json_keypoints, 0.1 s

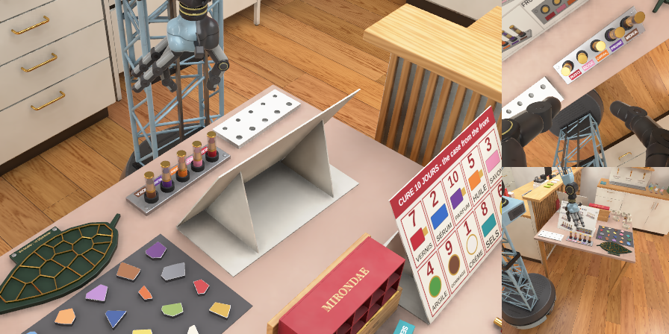R 435 -357 1084, -2 -5 -100, -57 -82 5, 65, tips 0 -45 176, 30 125 157, 0 44 178, -30 125 157. Base. Camera 1425 -1145 1982, -52 52 -68, 69 72 2
{"arm": {"points": [437.2, -350.4, 1204.0, 458.9, -321.7, 1081.9, 410.5, -391.4, 1086.4], "thumb": [0.0, -44.7, 176.1], "index": [30.3, 124.7, 156.9], "middle": [0.0, 43.5, 178.1], "ring": [-30.3, 124.9, 156.8]}, "base": [0.0, 0.0, 0.000]}

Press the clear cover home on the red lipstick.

{"arm": {"points": [437.6, -351.6, 1206.6, 464.7, -313.6, 1083.8, 403.9, -401.3, 1089.7], "thumb": [0.0, -57.7, 176.1], "index": [30.3, 124.0, 157.1], "middle": [0.0, 55.5, 178.1], "ring": [-30.3, 124.8, 156.8]}, "base": [-0.1, 0.0, 0.000]}
